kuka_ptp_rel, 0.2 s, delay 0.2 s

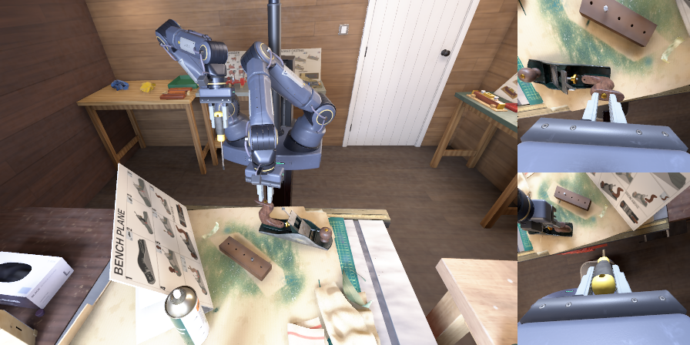R joints -109 -14 -63 118 -37 75 54, 328 -129 317, 25 4 -97, 4 -100 -3, 32. L joints -62 67 -71 93 -134 -65 -21, 477 62 137, -1 0 -100, -11 -99 0, 19. Torso joints 588. Base. Camera 1038 204 670, -77 -22 -59, -24 97 -5

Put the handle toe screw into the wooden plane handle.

R: GRIP(0.5)
L: PTP_REL {A1 -1.18, A2 -2.18, A3 -2.07, A4 -1.57, A5 -1.61, A6 -1.04, A7 0.08}
